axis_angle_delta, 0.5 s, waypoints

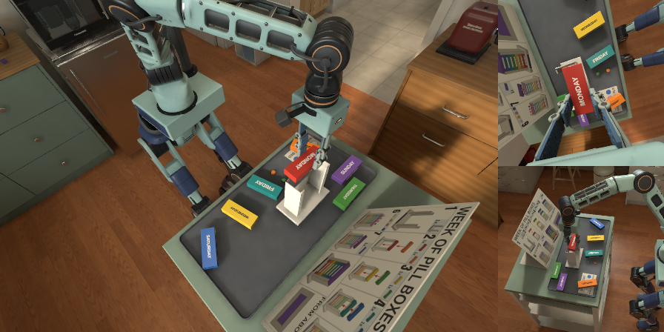R 570 34 204, 0 0 -100, -99 11 0, 39. Camera 751 -319 717, -44 37 -82, 73 68 -9

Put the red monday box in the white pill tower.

position: 0.3 0.3 -0.4; rotation: -0.01 0.00 1.00 3.2; gripper: 2.8
